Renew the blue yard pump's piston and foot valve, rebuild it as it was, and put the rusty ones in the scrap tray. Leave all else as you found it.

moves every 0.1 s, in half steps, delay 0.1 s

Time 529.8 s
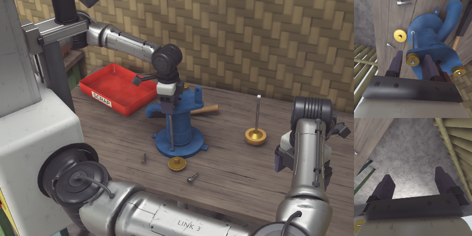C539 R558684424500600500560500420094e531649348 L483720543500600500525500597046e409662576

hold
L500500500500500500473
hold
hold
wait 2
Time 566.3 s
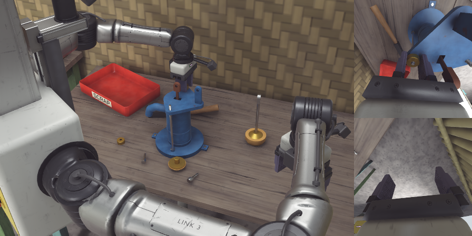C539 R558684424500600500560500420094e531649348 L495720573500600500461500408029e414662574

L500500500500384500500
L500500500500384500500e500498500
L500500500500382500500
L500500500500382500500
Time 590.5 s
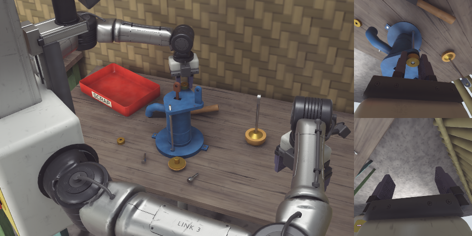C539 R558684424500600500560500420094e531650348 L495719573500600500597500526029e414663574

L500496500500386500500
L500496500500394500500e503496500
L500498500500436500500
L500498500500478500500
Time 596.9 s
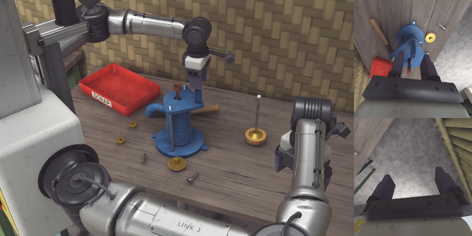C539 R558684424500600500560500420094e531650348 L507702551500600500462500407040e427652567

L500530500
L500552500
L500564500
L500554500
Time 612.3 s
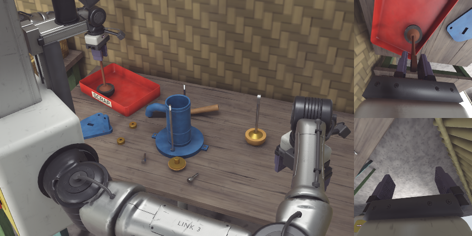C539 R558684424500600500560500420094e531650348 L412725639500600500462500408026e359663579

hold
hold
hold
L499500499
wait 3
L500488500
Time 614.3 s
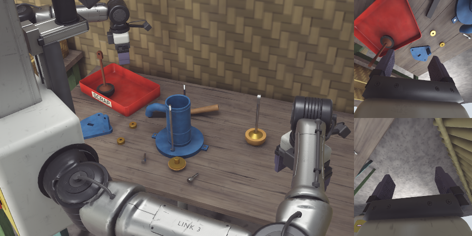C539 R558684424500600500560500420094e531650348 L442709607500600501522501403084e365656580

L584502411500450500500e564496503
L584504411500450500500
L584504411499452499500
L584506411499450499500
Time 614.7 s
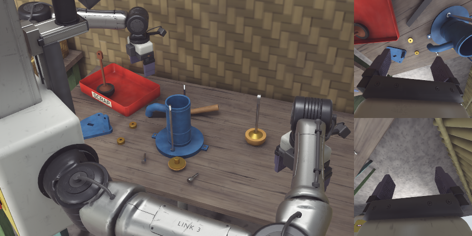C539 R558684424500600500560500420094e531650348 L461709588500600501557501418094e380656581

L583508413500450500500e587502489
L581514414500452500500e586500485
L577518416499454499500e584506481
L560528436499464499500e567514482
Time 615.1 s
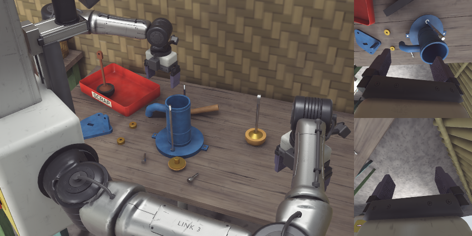C539 R558684424500600500560500420094e531649348 L479711569500600501583501444094e399656579

L541538456500474500500e549516484
L520536478500486500500
L505526494
L499514501
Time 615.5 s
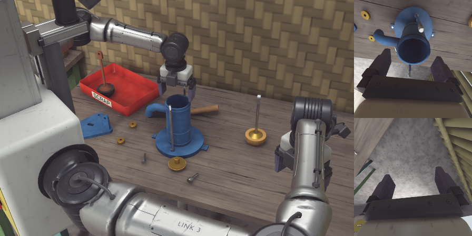C539 R558684424500600500560500420094e531650348 L489719558500600500593501462094e410660575

hold
hold
L500500500
L500502500
L500508500
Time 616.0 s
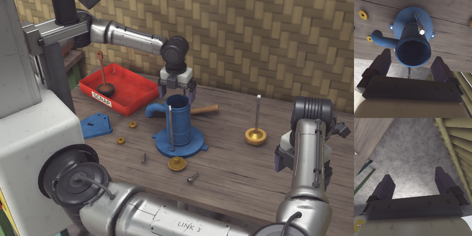C539 R558684424500600500560500420094e531650348 L489720558500600500593500462094e410661575

L500518500
L500530500
L500538500
L500532500
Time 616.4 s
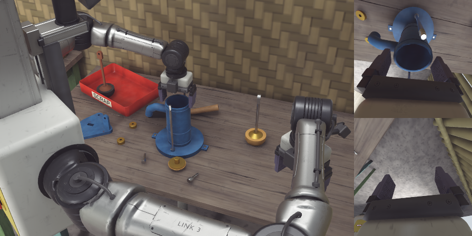C539 R558684424500600500560500420094e531650348 L489725558500600500593500462094e411663575

L500522500
L500510500
hold
L501500501500500500481
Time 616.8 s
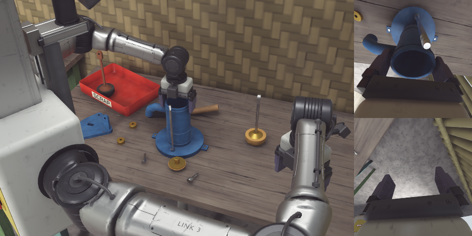C539 R558684424500600500560500420094e531650348 L489729558500600500593500462094e411666575

hold
L500500500
hold
hold
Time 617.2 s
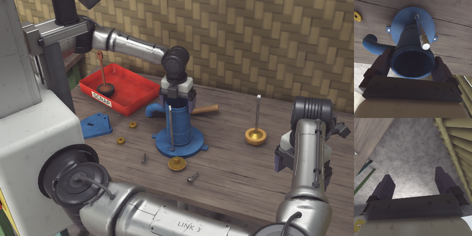C539 R558684424500600500560500420094e531650348 L489730558500600500593500462086e411666575

hold
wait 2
L500486500
L500470500
L501438501
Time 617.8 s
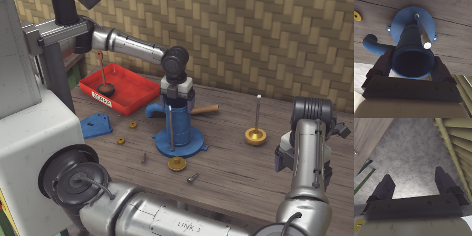C539 R558684424500600500560500420094e531650348 L489729558500600500593500462086e411666575

L510414501e501452501
L543416488
L578440470501506501500
L594466445501530499500
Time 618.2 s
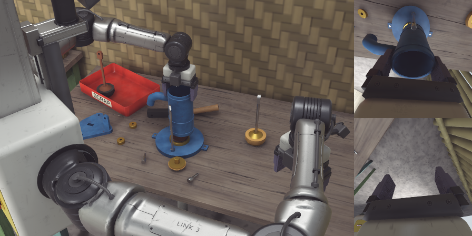C539 R558684424500600500561500420094e531650348 L494715556500600500592500462086e413659574

L588482431501558499500
L565488430501580501500e574498453
L545488431501594501500e560494460
L537490431501600501500e549496463
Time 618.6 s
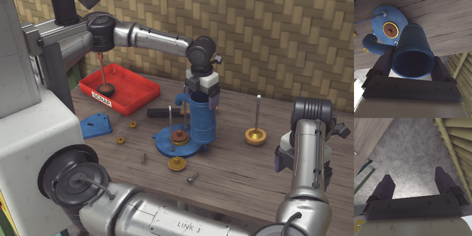C539 R558684424500600500560500420094e531650348 L511714541501600500564499423086e431659565

L538490430503600500500e551494460
L538490430503598500500e551494457
L537490431503600500500e547498456
L531502442503600500500e540500461
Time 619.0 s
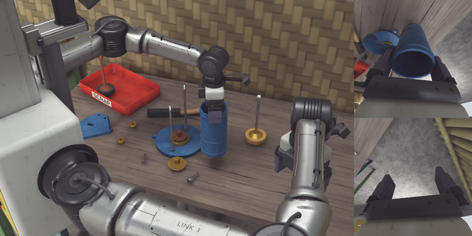C539 R558684424500600500560500420094e531650348 L519714525501600499491499400086e441659557

L524518457504598498500e532510467
L514538478504598498500e519524479
L508550491504592498500e509532487
L503556500504572498500e504530493
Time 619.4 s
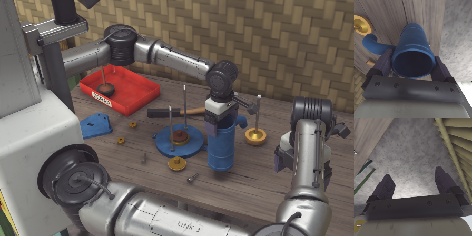C539 R558684424500600500560500420094e531650348 L523722517500600499424499435086e448663550

L501546501501548499500e502524494
L502532504501524499500e499514499
L503516505e501508499
L504502504e499502501
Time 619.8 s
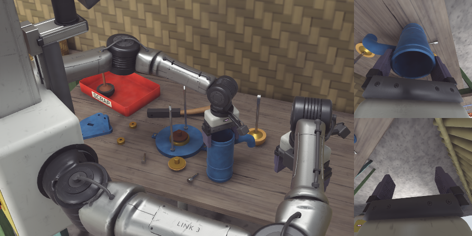C539 R558684424500600500560500420094e531650348 L523733516499600500408499461086e449670548

Le497498503
hold
hold
L503502503500500497510
L503502503500500497507
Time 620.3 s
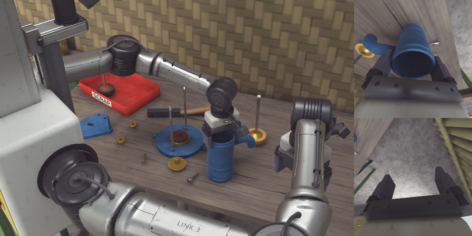C539 R558684424500600500560500420094e531650348 L523733516499600500408499461086e449671547

hold
hold
hold
hold
hold
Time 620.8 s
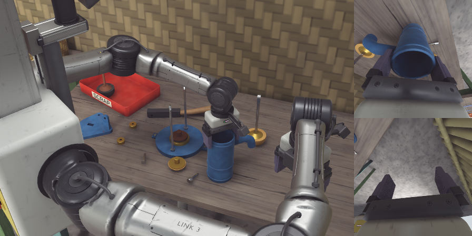C539 R558684424500600500560500420094e531650348 L523733516499600499408499461087e449671547

hold
hold
hold
hold
L500488500
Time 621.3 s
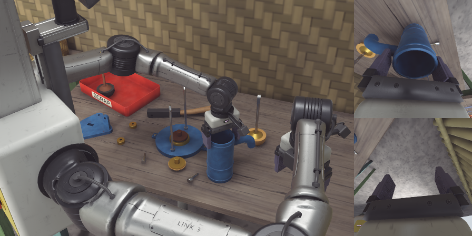C539 R558684424500600500560500420094e531650348 L523734517500600500408500461093e449671548

L499474501e502478504
L495460509500494500500
L489456522500484500460
L473474554500470500460
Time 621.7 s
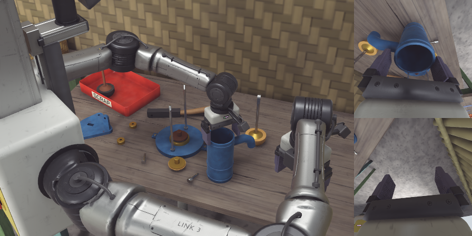C539 R558684424500600500560500420094e531650348 L523728517501600500409500459093e449667549

L458500586500458500460
L448520604500452500500
L445530607500450500464e434508554
L451550598499444501500e446516540
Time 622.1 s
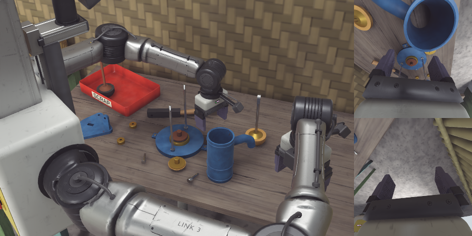C539 R558684424500600500560500420094e531650348 L515727534501600500424501435075e438667559

L454570582499442501500
L445578558500454500500
L432570541500468500500
L425552533500484500500
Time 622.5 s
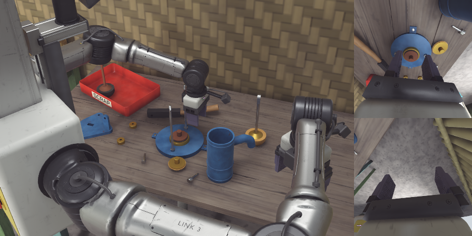C539 R558684424500600500560500420094e531650348 L503741552501600500455500410048e426672567

L432532528
L457526518
L486526506
L499516499
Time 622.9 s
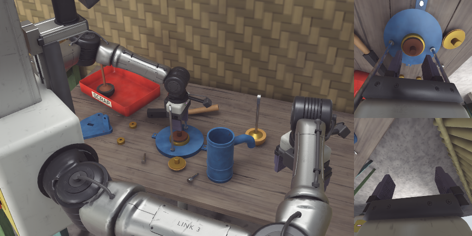C539 R558684424500600500560500420094e531650348 L489750558501600500462500407048e413676572

L501504499
hold
hold
hold
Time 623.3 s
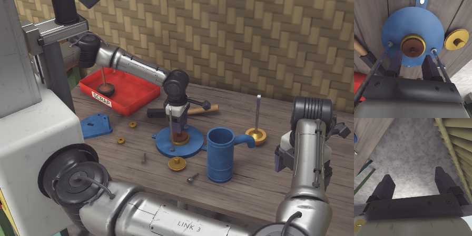C539 R558684424500600500560500420094e531650348 L489752558500600500462500408048e413678572

hold
hold
L501500499
hold
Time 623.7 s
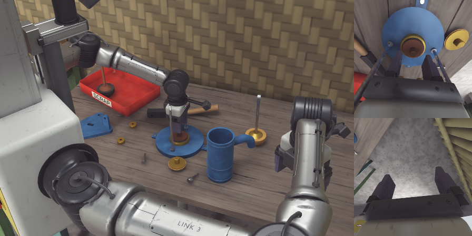C539 R558684424500600500560500420094e531650348 L489752558501600500462500408048e413678572

hold
hold
L499508501501500501487
L500516500e505500497
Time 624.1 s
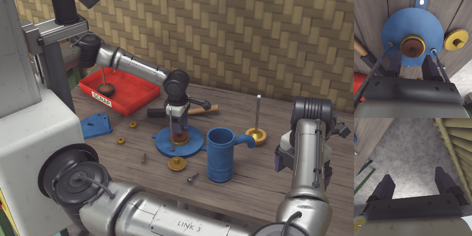C539 R558684424500600500560500420094e531650348 L489752558500600500462500408048e414678572

L500526500
L501532501
L499530501
L499520499
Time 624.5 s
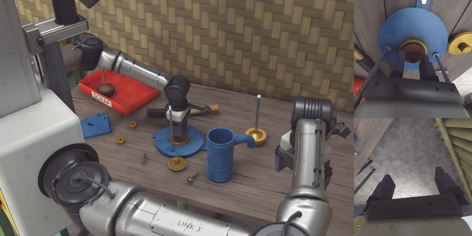C539 R558684424500600500560500420094e531650348 L489758558500600500462500408035e415680571

L500510500
hold
hold
L500500500500500500474
hold
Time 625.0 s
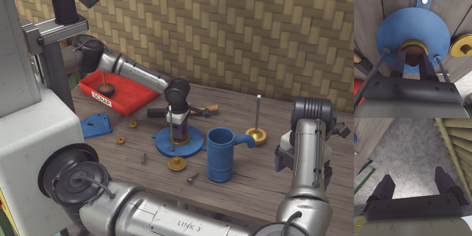C539 R558684424500600500560500420094e531650348 L489760558500600500462500408035e415681570

hold
hold
hold
hold
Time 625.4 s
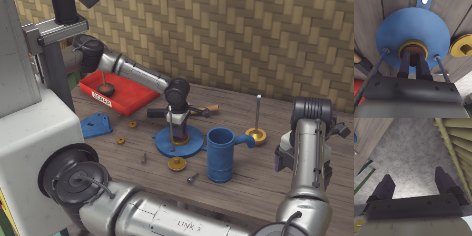C539 R558684424500600500560500420094e531650348 L489760558500600500462500408018e415681570

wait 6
L499488501
L496472502
L486452506
L467442516
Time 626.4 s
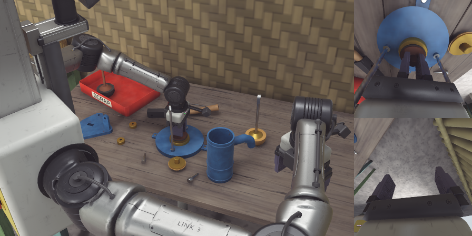C539 R558684424500600500560500420094e531650348 L489757558500600500462500408017e414680571

L434456535e428464533
L407480554e407476532
L402490574e401482527
L415490590e410480519
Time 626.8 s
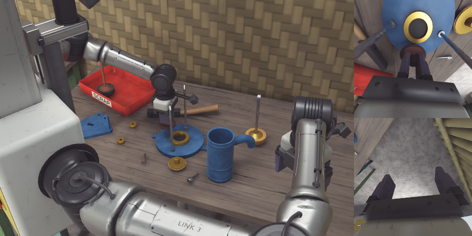C539 R558684424500600500560500420094e531650348 L476749565500600501462501408017e400674577

L428488599
L430486603
L428486605
L428490602
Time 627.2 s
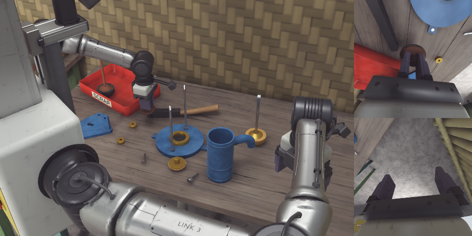C539 R558684424500600500560500420094e531650348 L458746586500600500462500408017e382670580

L430490603e455490500
L432492600e463490499
L440496589e474494499
L450504571
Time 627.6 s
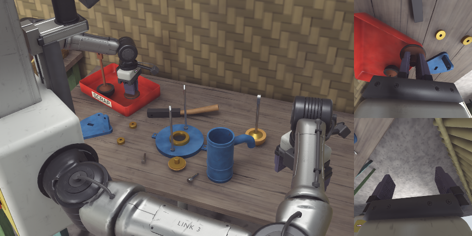C539 R558684424500600500560500420094e531650348 L442745608500600500462500408017e371669580

L474514538
L495522512
L503514500
hold
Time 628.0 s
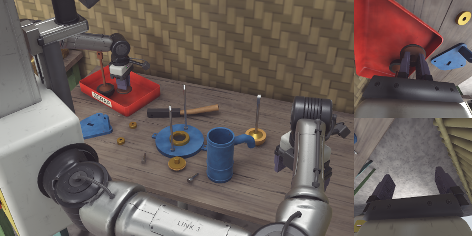C539 R558684424500600500560500420094e531650348 L435748618500600500462500408017e370670580

hold
hold
L500506500
L500518500
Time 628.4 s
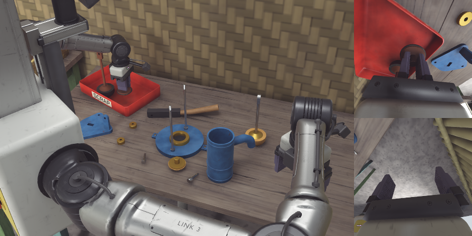C539 R558684424500600500560500420094e531650348 L435748618500600500462500408017e370670580

L500534500
L501546501501500501500
L503548500
L500542500500500503500
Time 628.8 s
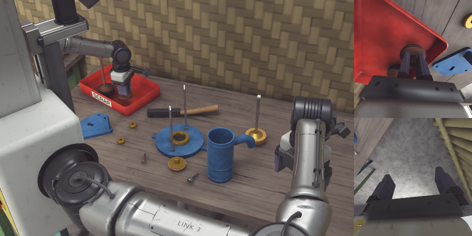C539 R558684424500600500560500420094e531650348 L435756618500600501462500408017e373674580

L500530500
L499518501
hold
L500500500
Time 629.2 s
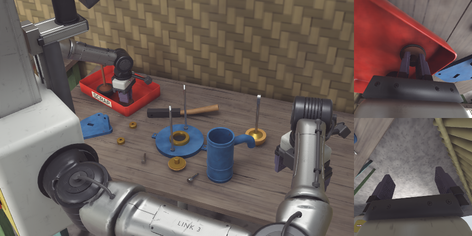C539 R558684424500600500560500420094e531650348 L435763618498600501462500408017e376678579

hold
hold
L500500500500500500516
hold
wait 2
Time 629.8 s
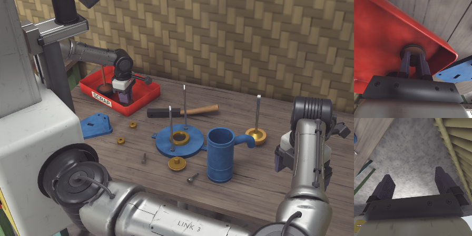C539 R558684424500600500560500420094e531650348 L435763618498600501462500408017e376678579

hold
hold
hold
hold
L500488500
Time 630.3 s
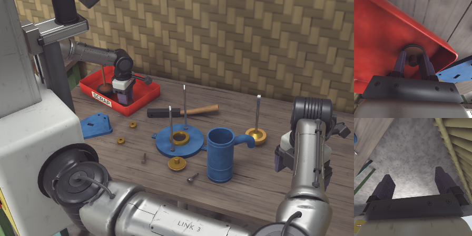C539 R558684424500600500560500420094e531650348 L435763618498600501462500408033e376678579

L501474499
L508456488e488470505
L518442468501502501514
L533438441503504503500
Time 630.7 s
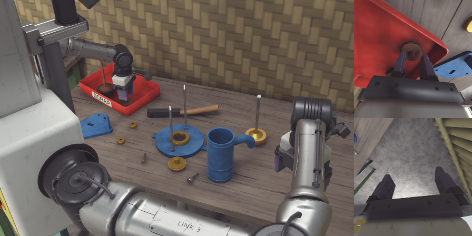C539 R558684424500600500560500420094e531650348 L437756616498600501462500408033e374674580

L547442416502506504500
L553444408500508503500
L554444406500508503500
L552444405502508504500e534476504
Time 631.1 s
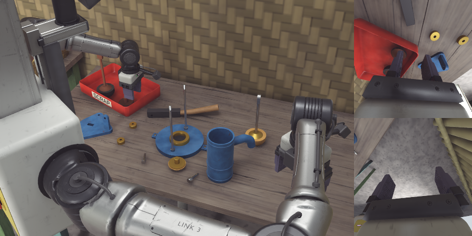C539 R558684424500600500560500420094e531650348 L447743598496600503457501410047e373669580

L554444403502508504500e541476502
L555442405502508504500e548478500
L555444405502508504500e554478500
L552446405502508504500e562480496
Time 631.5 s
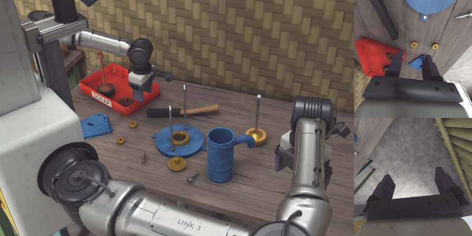C539 R558684424500600500561500420094e531649348 L459730577494600505452502413047e381663581

L552444405502508504500e568476493
L555442405500508503500
L555446405499508504500
L552442405502508504500
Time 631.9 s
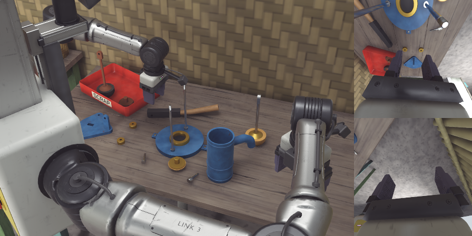C539 R558684424500600500560500420094e531650348 L471718556491599507446501416047e396658579

L552444405502508504500
L555452405502508504500e591468463
L551468409500508503500
L537524434500506503500
